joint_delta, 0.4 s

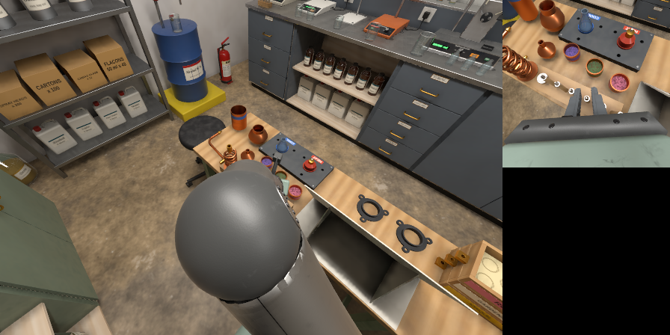R joints -99 38 -40 125 -2 -7 42, 327 447 133, 52 33 -79, 54 -84 0, 18. Torso joints 542. Base. Head 46 53. Camera -16 203 766, 42 43 -80, 71 -70 0

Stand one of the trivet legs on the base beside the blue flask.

R506514508500504487503500 B500500500
